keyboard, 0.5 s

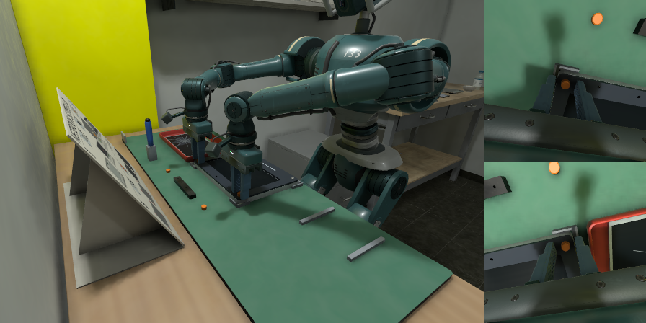R -131 350 803, 0 100 0, -54 0 84, 30. L 2 349 598, 0 100 0, -54 0 84, 30. Base. Camera 392, 1 41 91, 100 -2 0

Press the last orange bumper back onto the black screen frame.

R> a39 r21 s20 L> a39 r21 s15
